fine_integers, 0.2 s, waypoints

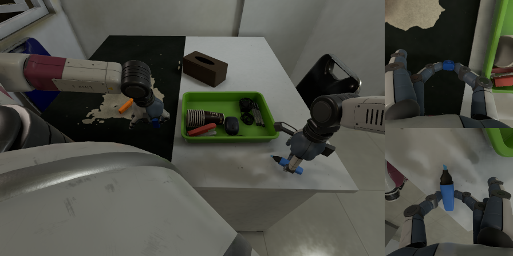R 597 54 47, 0 3 -100, 98 20 1, 19, tips 0 -21 144, 23 81 144, 0 15 145, -23 81 144. L 386 480 70, 22 21 -95, 73 -69 2, 18, tips 0 18 144, 23 -85 142, 0 -18 146, -23 -88 140. Camera 171 57 540, 46 48 -75, 72 -69 0
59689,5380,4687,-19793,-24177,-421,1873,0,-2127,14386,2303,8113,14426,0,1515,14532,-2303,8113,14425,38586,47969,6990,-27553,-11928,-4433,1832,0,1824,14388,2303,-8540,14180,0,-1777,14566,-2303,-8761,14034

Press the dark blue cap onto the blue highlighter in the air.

58594,6546,6597,-19868,-23007,-1711,412,0,673,13085,2303,8103,14433,0,-2070,12385,-2303,8103,14432,40847,44558,9264,-27759,-13437,-3054,331,0,-677,13186,2303,-8161,14364,0,2122,12359,-2303,-8161,14334
